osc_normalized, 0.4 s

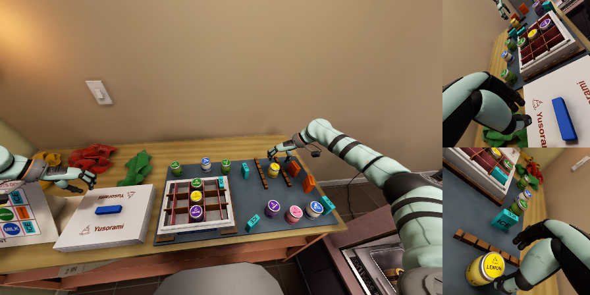R 527 -322 134, 1 1 -100, 31 95 1, 57, tips 12 4 104, 17 74 106, 4 73 105. L 411 415 204, 0 0 -100, -42 91 0, 15, tips 13 -25 104, 18 -53 106, 3 -54 105. Base. Camera 101 -9 646, 72 -8 -69, -10 -99 1

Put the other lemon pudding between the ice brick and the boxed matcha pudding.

[-0.003, 0.002, -0.016, 0.000, 0.000, 0.000, -0.39, 0.000, 0.000, 0.000, 0.000, 0.000, 0.000, 0.000, 0.000, 0.000, 0.000, 0.000, 0.000, 0.000, 0.000, 0.000, 0.62, 0.000, 0.000, 0.000, 0.000, 0.000, 0.000, 0.000, 0.000, 0.000, 0.000, 0.000, 0.000]
